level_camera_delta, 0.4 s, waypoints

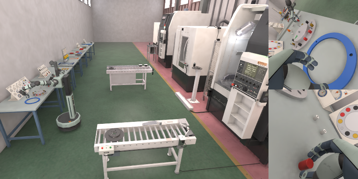R -1994 1429 3354, 0 100 -1, -85 0 -52, 31, tips 12 17 104, 20 61 106, 5 61 105, -9 34 55. L -1944 1339 2536, 1 100 1, 12 1 -99, 41, tips 13 -12 104, 20 -66 105, 5 -67 105, -8 -34 56. Base. Camera 2307, 1 41 91, 100 -1 0

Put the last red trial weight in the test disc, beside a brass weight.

R500502500500500500470t501510501i500489500m500488500r500500499 L500500500500500500501t500500500i500499500m500500500r500501500 B501501500
